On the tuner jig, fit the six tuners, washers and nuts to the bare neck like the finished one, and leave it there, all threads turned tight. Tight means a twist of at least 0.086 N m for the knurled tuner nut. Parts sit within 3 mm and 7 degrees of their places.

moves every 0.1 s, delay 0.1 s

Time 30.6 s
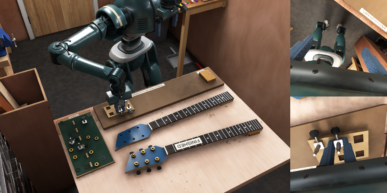C546 R470758477501600500410501456019e403698511 L526700559500600501429501430110e585661603

hold
hold
R500501500500500500510
R500501500500500500509
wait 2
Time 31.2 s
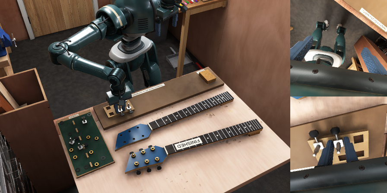C546 R470758477501600500410501456028e403698510 L526700559500600501429501430110e585661603

hold
hold
R500493500
R500485500
R500477499
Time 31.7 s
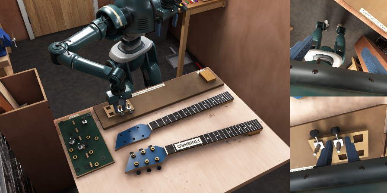C546 R470756477501600500410501456028e403698511 L526700559500600501429501430110e585661603

R498474497500501500504
R493477491500503500500
R488484485500507500500
R482492478500515501500
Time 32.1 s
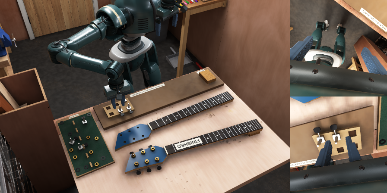C546 R468747475501600500409501459032e402697511 L526700559500600501429501430110e585661603

R477498472501523501500
R471501465500530500500
R467501460500535500500
R465501457500538501500
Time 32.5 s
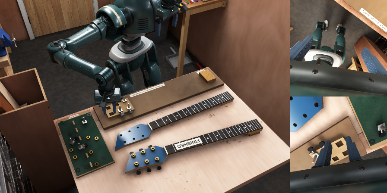C546 R458745462501600500400501494032e402697511 L526700559500600501429500430110e585661603

R465501456500538501500
R464502456499538501500
R464501457499538501500
R469501462500534501500e517502486
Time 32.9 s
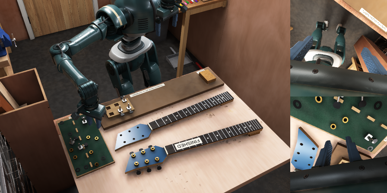C546 R443746443501600500412500547032e405698509 L526700559500600501429500430110e585661603

R473501466500529501500e519501486
R478503472499522501500e519500487
R482506478499515501500
R489509485499508501500
